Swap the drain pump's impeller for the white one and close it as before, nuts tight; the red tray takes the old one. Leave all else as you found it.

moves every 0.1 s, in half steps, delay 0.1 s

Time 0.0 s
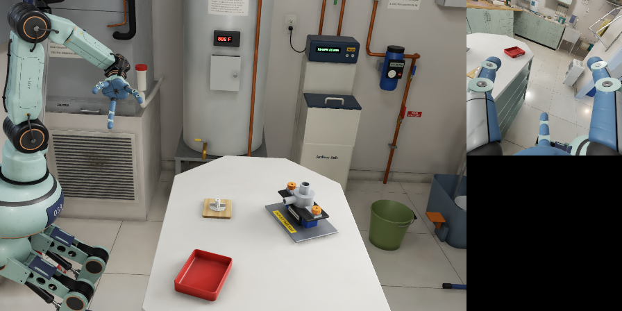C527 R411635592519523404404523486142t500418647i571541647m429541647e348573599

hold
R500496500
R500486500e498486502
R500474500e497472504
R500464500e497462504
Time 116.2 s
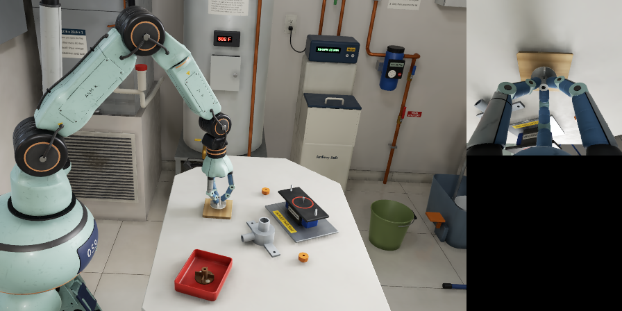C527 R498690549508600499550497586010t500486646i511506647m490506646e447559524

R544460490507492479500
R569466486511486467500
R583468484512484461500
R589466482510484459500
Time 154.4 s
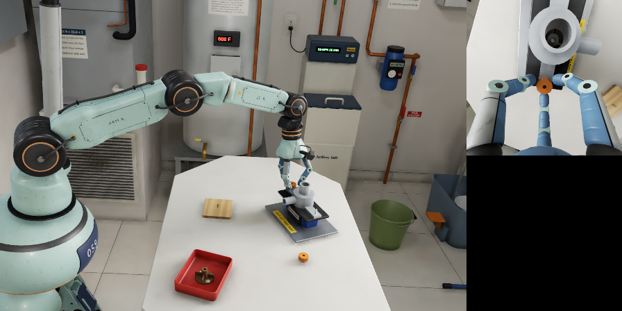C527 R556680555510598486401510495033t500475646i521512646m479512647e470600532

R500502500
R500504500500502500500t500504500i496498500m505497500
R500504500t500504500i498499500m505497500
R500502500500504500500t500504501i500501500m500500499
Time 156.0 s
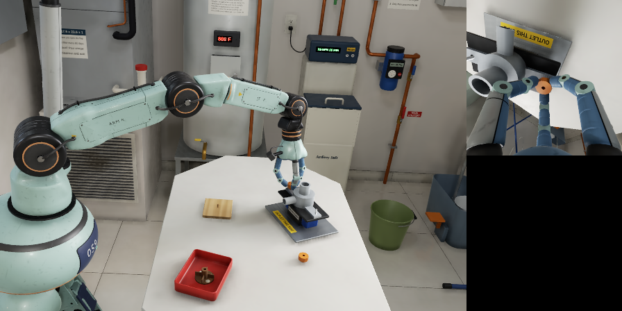C527 R556680555510598485505514599022t500481646i516509645m484509647e471600532

R500500498512608484500
R502500498512606484500
R502500498510608485500
R500502498510608485500
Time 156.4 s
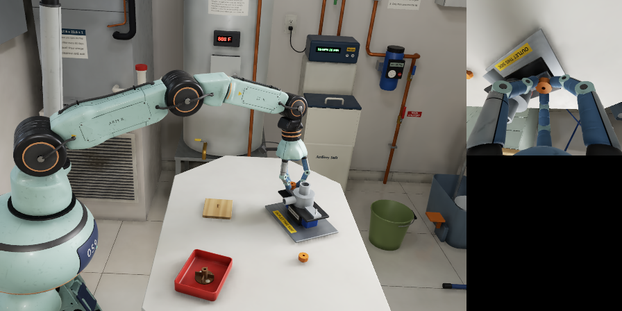C527 R556680555510599486570503572021t500481646i516510645m484509647e471600532

R500502500510608483500
R500500500510608483500
R500502498510608483500
R502502498510608483500i489493495m515490491
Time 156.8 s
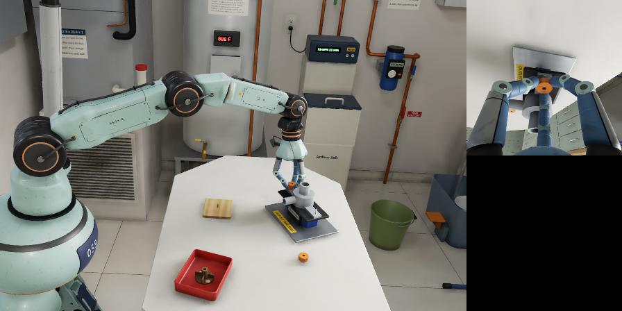C527 R556680555510598486599490498021t500482645i516510646m484509647e471600532

R502500500512608486500
R500502500512608486500
R502502500510608483500
R502502500510606483500t500508497i487493494m514489491
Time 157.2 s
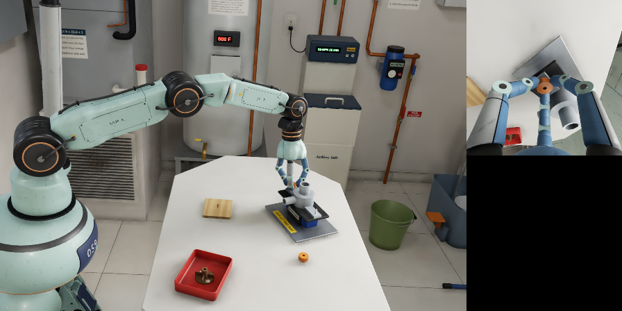C527 R556681555510599486564483425022t500482645i517510646m484510647e471600532

R502502500510608483500
R502502498510610485500
R502502500510608485500
R502502500510608485500t500508497i486494493m513489492
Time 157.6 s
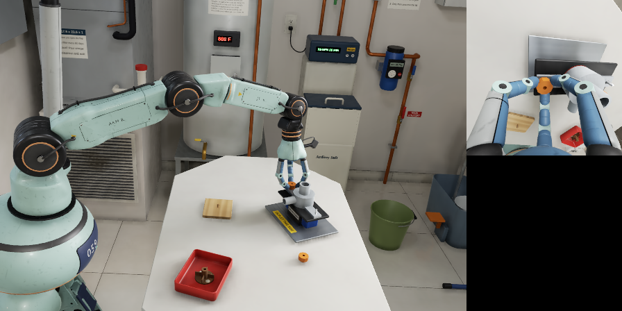C527 R556681555510599486487487402021t500482645i518510647m485510646e471600532

R502502500510608483500
R502502500510602485500
R502502500505562491500
hold
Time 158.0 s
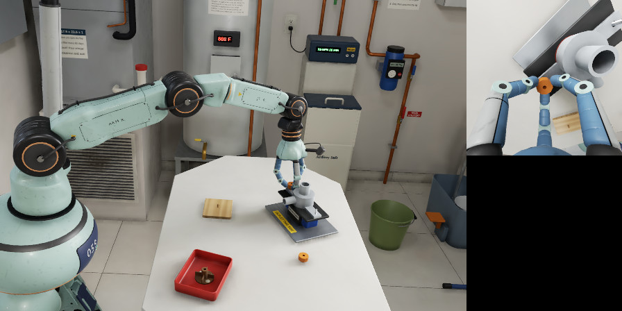C527 R556681555510599486423499437022t500481645i518510647m485510646e471600532

hold
hold
R502500498500496500500t500504499i492497497m506494497
R502498498498490500500t500501500i499500500m501500500
R502496498496474501500t500498500i502501500m498501500
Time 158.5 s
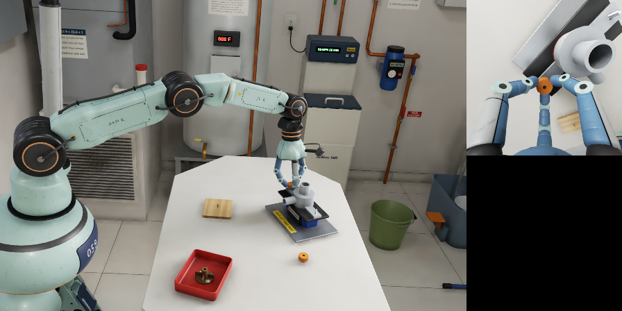C527 R556681555510599486421499439022t500481646i518510647m485510646e471600532

R502494498495456505500t500497500i503502500m498502500
R502494498492428511500
R500496500490404515500i502501500
R500500500488394514500t500500499
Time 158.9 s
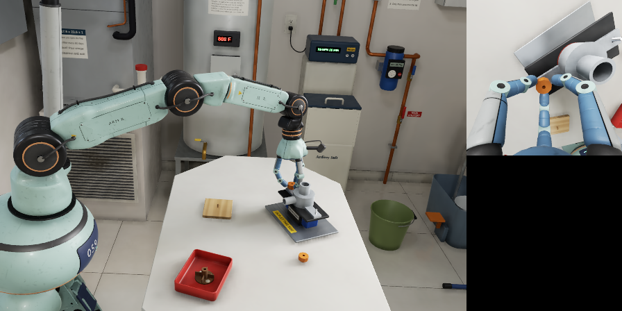C527 R556679555510598486446493416029t500478646i520511647m481511647e471600532

R500500500488390514500m501500499
R500500500490390515500t500499500i501500500m498500500
R500500500490392515500
R500500500488392514500
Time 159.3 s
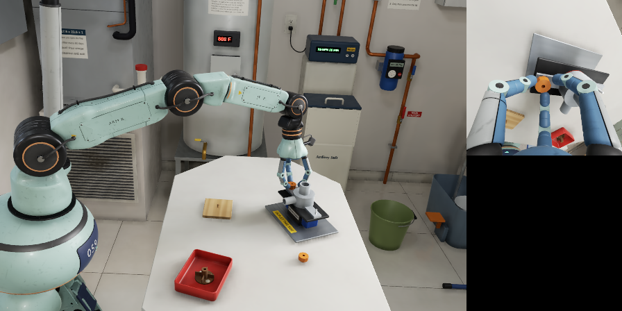C527 R556679555510598486525484405030t500477645i521512647m481512646e470600532

R500500500488392516500
R500500500488392516500t500499501
R500500500488390514500
R500500500490390515500
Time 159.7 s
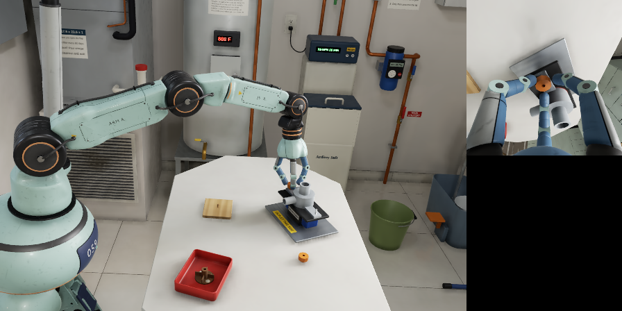C527 R556679555510598485588484456032t500476646i521512647m480512646e471600532

R500500500490392517500
R500500500488392516500
R500500500488390514500m499500500
R500500500488392514500
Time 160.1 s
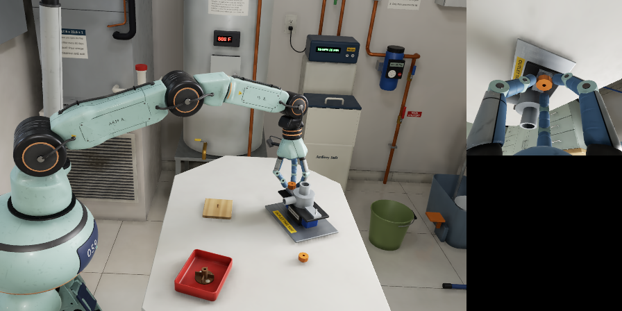C527 R556679555510598486593496537032t500476647i521512647m480512646e471600532

R500500500488390514500
R500502500488392516500
R500500500488392516500
R500500500490392515500
